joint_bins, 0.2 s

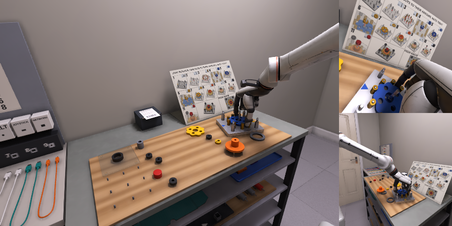R joints 37 6 112 7 30 -20, 561 -314 855, 6 8 -100, 83 -56 0, 53, tips 21 16 177, 21 116 178, 9 64 89, -14 61 79, -31 59 72. Torso joints 332. Base. Camera 187 414 1257, 71 -56 -42, -65 -76 -8

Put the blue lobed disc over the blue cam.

128 129 129 130 126 127 71 128 128 128 128 128 128 128 128 128 128 128 128 128 128 128 128 128 128 128
